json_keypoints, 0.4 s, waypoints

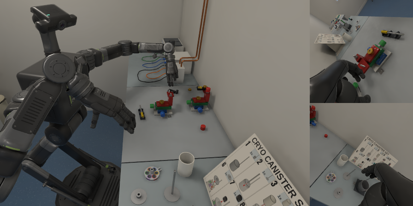R 382 -306 358, 0 0 -100, 98 20 0, 96, tips 15 -12 123, 21 106 124, 4 106 125, -13 107 122, -28 104 102. L 505 403 139, 22 2 -98, -9 100 0, 40, tips 15 -20 124, 23 -74 125, 6 -75 125, -10 -40 66, -21 -39 60. Base. Camera 578 -716 746, -13 81 -57, 99 17 2
{"right": {"points": [382.2, -306.3, 477.6, 325.2, -317.8, 357.7, 438.9, -294.4, 357.6], "thumb": [15.0, -12.0, 123.1], "index": [21.1, 105.7, 124.2], "middle": [4.0, 106.3, 125.3], "ring": [-12.5, 106.7, 121.6], "little": [-28.1, 104.4, 102.2]}, "left": {"points": [479.2, 400.6, 256.0, 502.4, 432.9, 138.9, 507.7, 373.3, 138.7], "thumb": [14.9, -19.5, 124.2], "index": [23.5, -74.1, 125.2], "middle": [6.1, -74.5, 125.1], "ring": [-9.8, -40.3, 66.0], "little": [-21.5, -38.8, 59.6]}, "base": [0.0, 0.0, 0.000]}

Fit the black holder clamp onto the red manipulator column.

{"right": {"points": [382.1, -306.4, 477.6, 325.3, -317.7, 357.6, 438.9, -294.4, 357.6]}, "left": {"points": [483.9, 414.9, 244.4, 486.0, 452.5, 126.6, 520.7, 404.0, 126.8], "thumb": [15.0, -19.3, 124.2], "index": [23.5, -73.8, 125.2], "middle": [6.0, -74.8, 125.1], "ring": [-9.9, -40.4, 66.1], "little": [-21.0, -38.8, 59.1]}, "base": [0.1, 0.0, 0.000]}
